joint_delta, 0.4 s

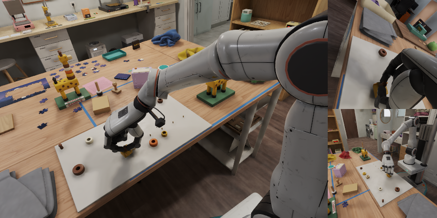R joints -9 4 120 38 54 -109, 518 214 40, 4 6 -100, 35 94 7, 0, tips 24 52 154, 27 78 156, 9 64 89, -15 61 79, -31 60 72. Torso joints 286. Base. Camera 36 286 586, 69 -36 -63, -50 -86 -7

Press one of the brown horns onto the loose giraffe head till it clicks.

R500504503507495493501t502510496i501491496m500500500r500500500l501500500 B500500500
